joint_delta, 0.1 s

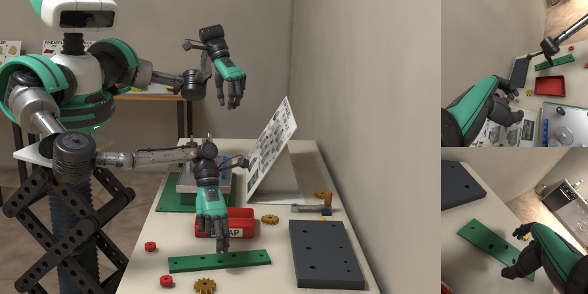R joints 71 34 -78 83 35 -96 107, 581 -211 65, 0 1 -100, 53 -85 -1, 77, tips 15 1 125, 24 93 126, 6 93 125, -10 40 66, -21 39 60. L joints 69 40 -36 113 67 -96 20, 488 116 337, 0 0 -100, -82 57 0, 33, tips 15 -23 125, 23 -71 125, 6 -71 125, -10 -40 66, -21 -39 60. Torso joints 265. Base. Camera 961 -1244 692, -32 89 -33, 94 34 0

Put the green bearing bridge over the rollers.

R484488500450488524510499t500500500i500500500r500500500l500500500 L499500500500500500500501t500500500m500500500r500500500l500500500 B500500500
